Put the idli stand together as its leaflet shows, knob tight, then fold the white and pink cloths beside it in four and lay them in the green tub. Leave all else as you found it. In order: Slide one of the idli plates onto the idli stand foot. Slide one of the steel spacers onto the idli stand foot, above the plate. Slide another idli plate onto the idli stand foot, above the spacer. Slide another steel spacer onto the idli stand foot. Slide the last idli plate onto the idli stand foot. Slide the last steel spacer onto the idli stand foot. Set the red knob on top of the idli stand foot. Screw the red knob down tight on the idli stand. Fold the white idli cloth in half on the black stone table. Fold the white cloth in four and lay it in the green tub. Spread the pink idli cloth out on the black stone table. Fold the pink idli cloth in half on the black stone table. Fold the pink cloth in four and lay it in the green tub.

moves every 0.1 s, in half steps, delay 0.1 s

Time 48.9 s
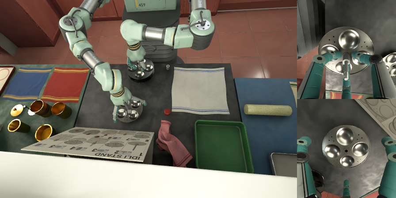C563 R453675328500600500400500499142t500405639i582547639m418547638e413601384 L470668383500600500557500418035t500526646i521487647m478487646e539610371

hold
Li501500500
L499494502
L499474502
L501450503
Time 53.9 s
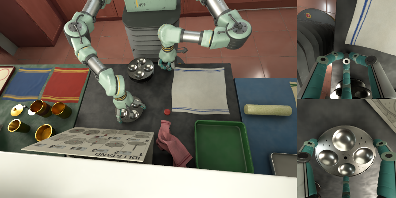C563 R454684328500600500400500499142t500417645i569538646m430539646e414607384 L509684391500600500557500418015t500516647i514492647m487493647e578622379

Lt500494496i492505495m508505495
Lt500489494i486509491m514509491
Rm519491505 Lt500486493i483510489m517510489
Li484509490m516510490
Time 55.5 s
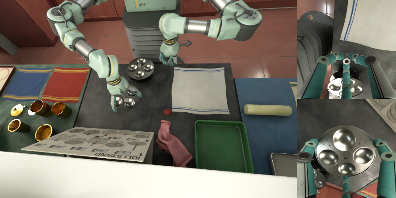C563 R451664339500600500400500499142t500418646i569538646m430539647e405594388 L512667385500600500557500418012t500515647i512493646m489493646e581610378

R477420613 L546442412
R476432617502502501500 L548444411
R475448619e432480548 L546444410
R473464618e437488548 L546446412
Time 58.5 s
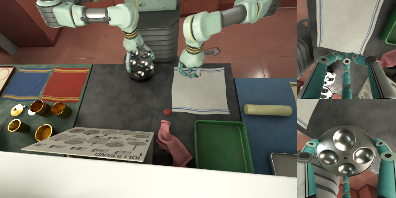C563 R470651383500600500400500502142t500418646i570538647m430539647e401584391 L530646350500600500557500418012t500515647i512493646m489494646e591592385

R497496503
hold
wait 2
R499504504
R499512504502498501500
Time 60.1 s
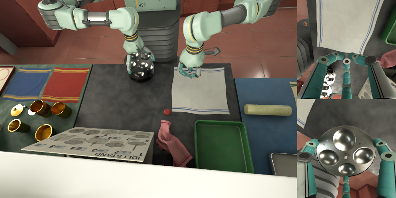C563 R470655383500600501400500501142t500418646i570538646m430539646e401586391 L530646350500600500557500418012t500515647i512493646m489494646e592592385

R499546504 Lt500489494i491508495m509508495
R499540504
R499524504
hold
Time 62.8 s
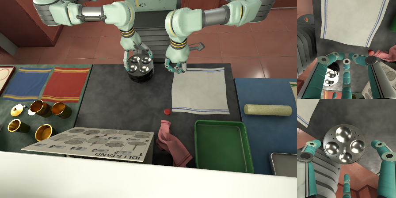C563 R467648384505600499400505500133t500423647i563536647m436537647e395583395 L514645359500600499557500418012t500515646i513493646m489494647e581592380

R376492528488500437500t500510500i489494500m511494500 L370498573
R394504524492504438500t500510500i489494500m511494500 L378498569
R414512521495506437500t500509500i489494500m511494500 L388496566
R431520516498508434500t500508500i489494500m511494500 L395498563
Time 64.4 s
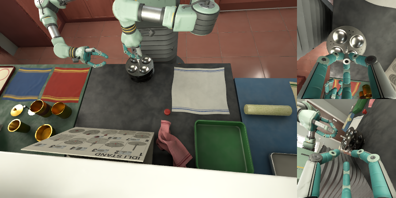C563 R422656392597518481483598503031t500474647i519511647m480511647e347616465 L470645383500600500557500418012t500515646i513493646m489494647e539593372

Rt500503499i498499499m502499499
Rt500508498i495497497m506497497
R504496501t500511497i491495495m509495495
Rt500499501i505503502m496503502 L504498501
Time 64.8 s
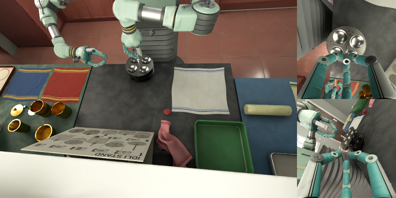C563 R423656393597517481483598504018t500480645i513508644m486508644e347616465 L470645383500600500557500418012t500515646i513493646m489494647e539593372

R506496500
Rt500494503
R504496501
L503496503
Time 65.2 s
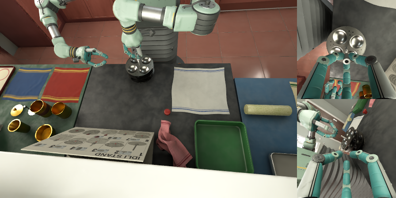C563 R423656393597517482483598504024t500479646i517510646m483510646e347616465 L470646383500600500557500418012t500515646i513493646m489494647e539593372

hold
Rm499500500 L503502503
L501514503
L502526501
L502530501
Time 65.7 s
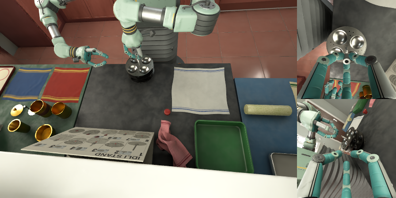C563 R423656393597517482483598504026t500479647i518510646m482511646e347616465 L470647384500600500557500418012t500515646i513493646m489494647e539594372

L501526503502500501500
L501520503
L501516503
L502514501
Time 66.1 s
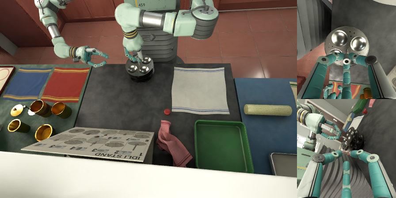C563 R423656393597517482483598504026t500479647i518510646m482511646e347616465 L470652384500600500557500418012t500515646i513493646m489494647e539598372

L502510501
hold
hold
L503498503
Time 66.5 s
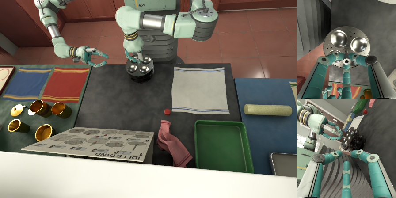C563 R423656393597517482483598504026t500479647i518510646m482511646e347616465 L470654383500600501557501418012t500515646i513493646m489494647e539599371

hold
hold
L502514501
L502532501
L502540501e496538499
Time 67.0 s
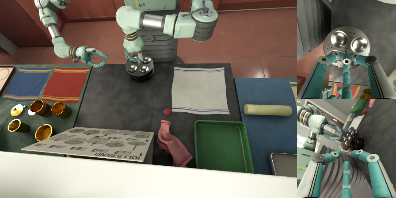C563 R423656393597517482483598504026t500479647i518510646m482511646e347616465 L470654384500600500557500418012t500515646i513493646m489494647e539600371

L501534503
hold
L503508503
hold
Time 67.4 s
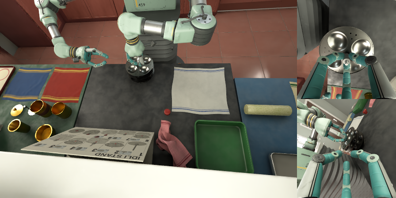C563 R423656393597517482483598504026t500479647i518510646m482511646e347616465 L470660383500600501557501418012t500515646i513493646m489494647e539605371

hold
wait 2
R504498501 Lt500488494i489509493m510510493
R506498500504498501500 Lt500487494i487510492m512511492
R513500498510494501500 Lt500486493i486511491m514512490
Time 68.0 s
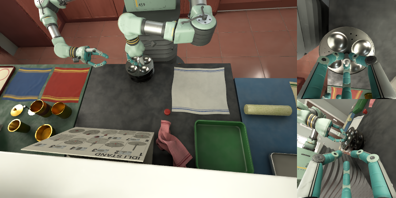C563 R423656393597517482483598504026t500479647i518510646m482511646e347616465 L470660384500600500557500418012t500515646i512493646m489494646e539605371

R519502494516490503500e504504463
R524506492521486505500 Lm513511491
R530506487526484511500 Lt500490496i491507495m508508495
R532508486533482516500 Lt500488495i490508494m510509494
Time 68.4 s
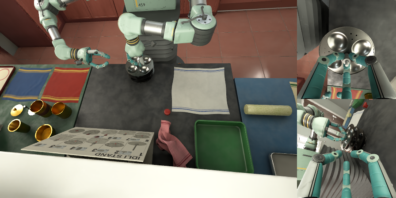C563 R426657392597521489481597512026t500479647i518510646m482511646e347617460 L470661384500600500557500418011t500515646i512493646m489494646e539605371

R534508482536480523500e516500423 L501498503m509509494
R531510477541482529500e520488412 Lt500487494i489509493m511510493
R527510471544484539500 Lt500486493i487510492m513511492
R521508465544490549500 Lt500485492i486511491m513511491
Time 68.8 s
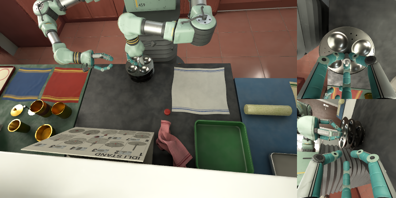C563 R431660389594534506466589529026t500479647i518510646m482511646e350617449 L470660384500600500557500418012t500515647i512493646m489494646e539605371

R511504457543494558500
R501498449540504567500e541440402
R488492443538512573500e546424406 Le499500497
R476480436530522578500e550410414
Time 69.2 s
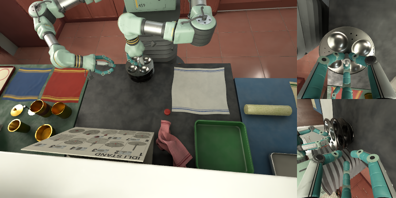C563 R432662381578560520439563548026t500479647i518510646m482511646e355611433 L470660384500600500557500418011t500515647i512493646m489494646e539605371

R464472432523530580500
R458458428514538579500 Lt500490495i491507495m508508495
R451446428507544577500 Lt500488495i490508494m510509494
R448436431500546572500 Lt500487493i488510492m511510492
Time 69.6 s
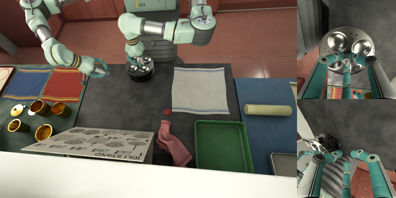C563 R425658370547586519429524566026t500479647i518510646m482511646e363595420 L470660384500600500557500418012t500515647i512493646m489494646e539605371

R448430437494546566500e554404466 Lt500488495i491507495m508508495
R450428444490544558500
R455432452487540548500 Lt500489495
R465440462487534538500 Lt500488494
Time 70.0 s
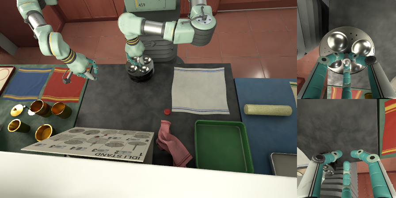C563 R415647358516598508445502583026t500479647i518510646m482511646e371579415 L470660384500600500557500418012t500515647i512493646m489494647e539605371

R473452474488526528500
R484466484492518516500 Lt500487493i489509493m511510492
Lt500486493i487511492m513511491
R498492499499504504500 Lt500487494i489509493m511510493
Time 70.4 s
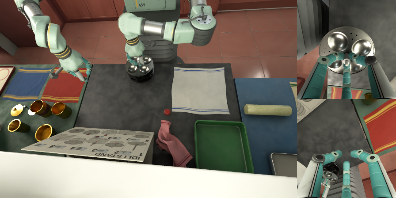C563 R410640353501600500458500591026t500479647i518510646m482511646e375571414 L470660384500600500557500418012t500515647i512493646m489494646e539605371

Lt500489495i491508495m508508495
Li491508494m509509494
Lt500487493i489509493m511510493
Lt500489494i490508494m509509494
Lt500496498i496503498m504503498
Lt500501500i501500500m499500500
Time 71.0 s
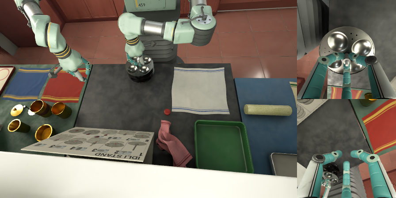C563 R410640353500600500459500591026t500479647i518510646m482511646e376571414 L470660384500600500557500418012t500515646i512493646m489494647e539605371

Lt500502500i502499500m498499500
Lt500503500i503498500m497498500
Lt500504500i504498500m496498500
Lt500510500i509495500m490494500
Lt500516500i514492500m485491500
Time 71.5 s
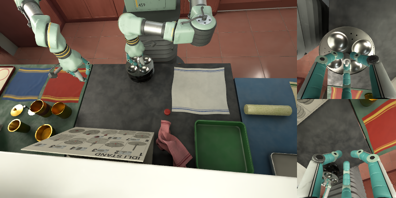C563 R410640353500600500458500591026t500479647i518510646m482511646e376571414 L470661384500600501557500418021t500520647i516491646m485492647e539605371

Lt500516500
Lt500507500m492495500
Lt500501500m496497500
hold
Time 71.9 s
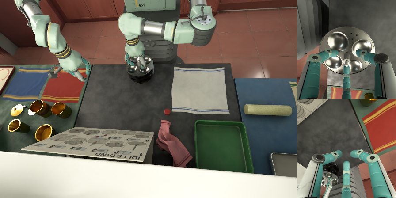C563 R410640353500600500458500591026t500479647i518510646m482511646e376571414 L470661384500600500557501418051t500535647i529484646m471484647e539605371

Lm500499500
hold
L502494501
L502476501498492499500
L502452501498482499500
L508430490498466499500
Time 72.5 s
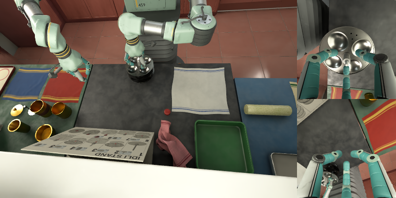C563 R410640353500600500458500591026t500479647i518510646m482511646e376571414 L470660383500600500558500419052t500534647i529483646m471483647e539605371

L518420474500454500500
L536438439500446500500
R504496501 L553468409500442500500
L566496385500442500500
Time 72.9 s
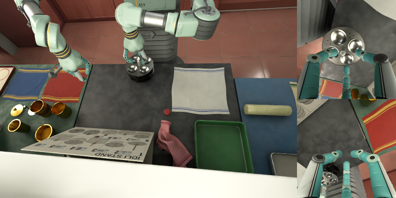C563 R409640353500600500458500591026t500479647i518510646m482511646e376570414 L472648379500600500575500434052t500534647i529483646m471483647e541597372

L569508376500442500500
L569518376499442502500
L569528376497440501500
L569540376498438499500
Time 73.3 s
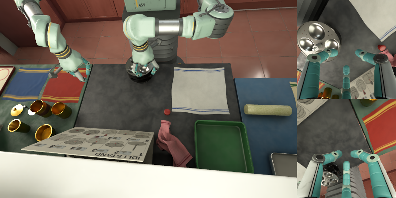C563 R410640353500600500458500591026t500479647i518510646m482511646e376570414 L483649359500600500593500463052t500534647i529483646m471483647e552598372

L569550376498438499500
L568556378498438499500
L567560382498440499500
L559566400498442499500
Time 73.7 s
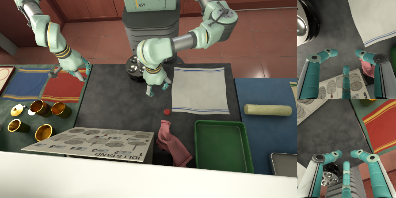C563 R410639353500600500458500591026t500479647i518510646m482511646e376570414 L494657337500600500600500499052t500534647i529483646m471483647e556603372

L547574421498448499500
L531572449497458501500
L519562469497468501500
L512540485497480501500
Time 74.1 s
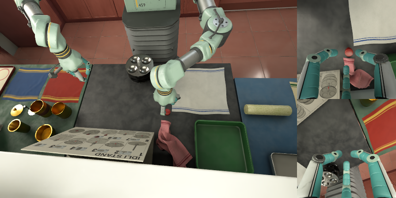C563 R410639353500600500458500591026t500479647i518510646m482511646e376570415 L503669322500600500595499530052t500534647i529483646m471483647e554611372

hold
L502504501
hold
L501498503500500500500
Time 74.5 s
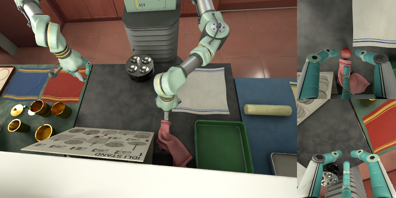C563 R410639353500600500458500591026t500479647i518510646m482511646e376570415 L504674320500600499592500539052t500534647i529483646m471483647e553614372

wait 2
L501510504
L500524506502500501500
L500536506
L501534504
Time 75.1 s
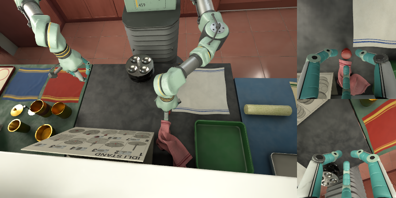C563 R410639353500600500458500591026t500479647i518510646m482511646e376570415 L504676320500600500592500539052t500534647i529483646m471483647e553615372

L501522503
L501510503
hold
hold
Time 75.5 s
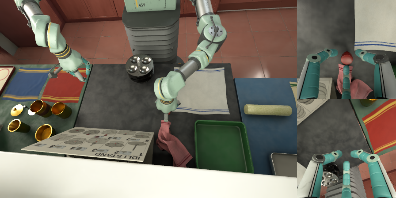C563 R410640353500600500458500591026t500479647i518510646m482511646e376570414 L504681320500600501592500539052t500534647i529483646m471483647e552618372

hold
Lt500495500i497502500m503503500
Li496502500m504503500
Lt500495500i496502500m504503500
Lt500495500i496502500m504502500
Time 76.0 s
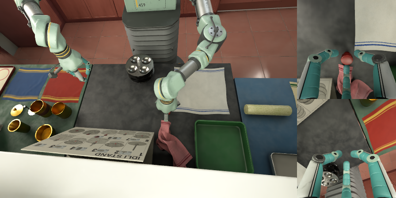C563 R410639353500600500458500591026t500479647i518510646m482511646e376570414 L504681320500600500592500539045t500530647i527485646m474485647e552618372

Lt500495500i496502500m504502500
Lt500495500i496502500m504502500
Lt500495500i496502500m504502500
Lt500495500i496502500m504503500
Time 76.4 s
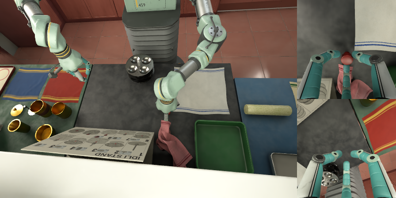C563 R410639353500600500458500591026t500479647i518510646m482511646e376570414 L504681320500600500592500539034t500524647i522487646m478487647e552618372

Lt500495500i496502500m504503500
Lt500500499i496502500m501500500
Lt500498499i499501500m502501499
Lt500490496i490506495m512507494
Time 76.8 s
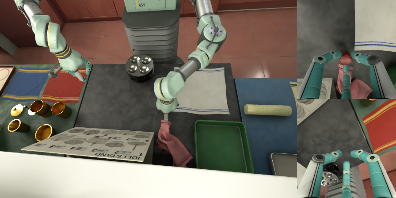C563 R410639353500600500458500591026t500479647i518510646m482511646e376570414 L504681320500600500592500539029t500522647i519489647m480488647e552618372

Lt500482492i481511489m521513488
hold
Lt500485493m519512490
hold
hold
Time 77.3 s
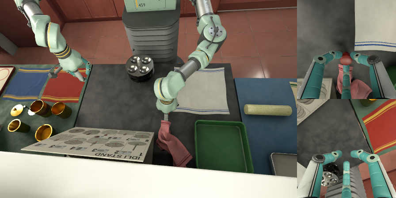C563 R410639353500600500458500591026t500479647i518510646m482511646e376570414 L504681320500600500592500539025t500519646i518490646m481489646e552618372

L499476508
L495452515
L487426530
L480414546
L467412569
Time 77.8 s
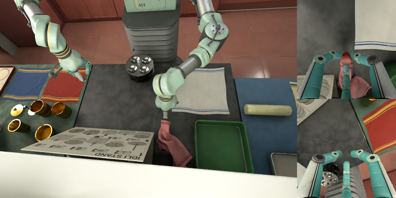C563 R410640353500600500458500591026t500479647i518510646m482511646e376570415 L503675322500600500592500539025t500519646i518490646m481489646e553615372

L457416587e507468498
L450422601
L446424606t500483492i479511488m521514488
L446426606t500481490i477513486m523516485
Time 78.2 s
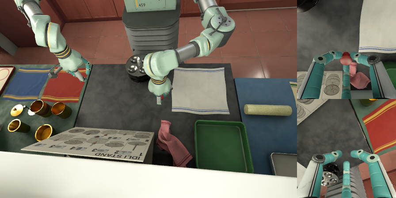C563 R410639353500600500458500591026t500479647i518510646m482511646e376571415 L496661335500600500592500539025t500519646i518490646m481489646e556609372

L445426608t500479489i475514484m526517483
L444432610
L444438610t500481491i478512487m524515486
L447454609t500479489i475514484m526516483
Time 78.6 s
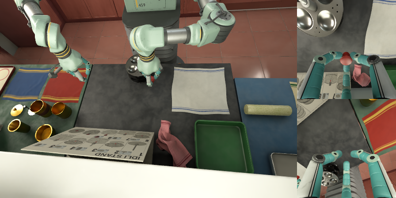C563 R410639353500600500458500591026t500479647i518510646m482511646e376571414 L486649353500600500592500539025t500519646i518490646m481489646e553603371

L448466607t500485493i482510490m519513489
L448480605m519512490
L450490599
L457496585i482510491
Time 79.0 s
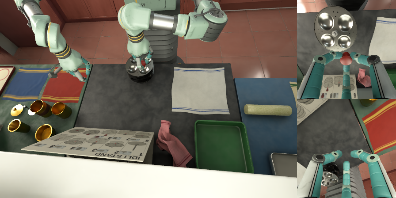C563 R410639353500600500458500591026t500479647i518510646m482511646e376571414 L477643371500600500592500539025t500519646i518489646m481489646e545600371

L468498567
L482496540
hold
hold
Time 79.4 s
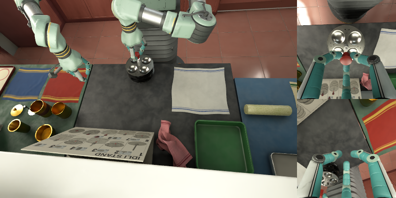C563 R410639353500600500458500591026t500479647i518510646m482511646e376571414 L470643383500600500592500539025t500519646i518489646m481489646e537602372

hold
L504510501
L505522504
L505530504
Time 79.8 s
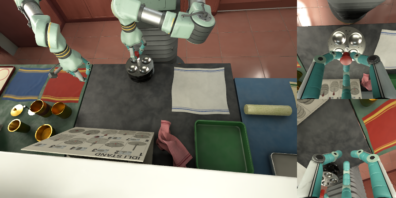C563 R410639353500600500458500591026t500479647i518510646m482511646e376571414 L470643383500600500592500539025t500519646i518489646m481489646e537602372

L505530504
L506524502
L504520501
L504516501
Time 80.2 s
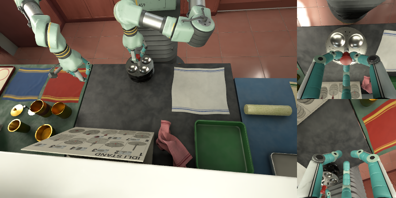C563 R410639353500600500458500591026t500479647i518510646m482511646e376571414 L471649384500600500592500539025t500519646i518489646m481489646e537606371

L501512503
L501508503
Li480511489m520514489
Lt500482492i478512487m522515487
Lt500480490i476513485m525517484
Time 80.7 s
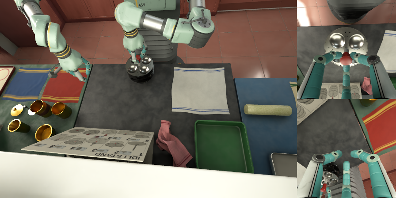C563 R410639353500600500458500591026t500479647i518510646m482511646e376571414 L471650384500600500592500539025t500519646i518489646m481489646e538608371

Li475514484m526517483
L504502501500508500500t500476487i471516480m530519479
L504502501500548500500t500469481i464520471m537523470
L504502499500596500500t500468480i463521469m538523468
L503502499500632500500
L503502499500646500500e506468500
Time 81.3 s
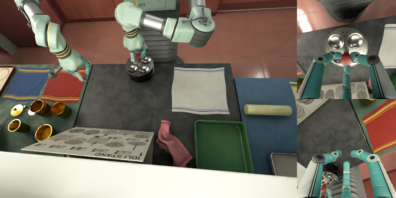C563 R410639353500600500458500591026t500479647i518510646m482511646e376571414 L471651384500600500598500518024t500518646i517489645m481490646e538606371

L501502498500650500500i464523469m539523468
L501502498500652500500
L501502498500652500500
L500502500499652502500
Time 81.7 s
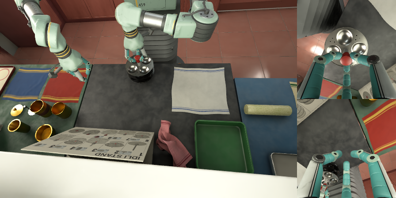C563 R410639353500600500458500591026t500479647i518510646m482511646e376570414 L471651383500600500578500437024t500519646i517489645m481490646e539599371

L500502500499652502500
L500502500500652500500
L499502502500652500500
L499502502500650500500m539522468
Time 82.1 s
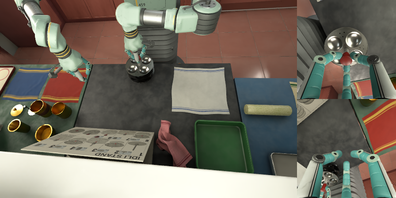C563 R410639353500600500458500591026t500479647i518510646m482511646e376570414 L471651383500600500502500400024t500518646i517489645m481490646e540592372

L499502502500652500500
L499502502500652500500
L499502504500652500500e496480505
L501502504500652500500
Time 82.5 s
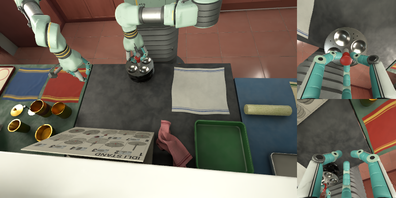C563 R410639353500600500458500591026t500479647i518510646m482511646e376570414 L470651383500600500424500435024t500518646i517489645m481490646e539586373

L501502504500652500500
L501502504500652500500
L502502505500652500500i464524469m540521468
L502502505500652500500
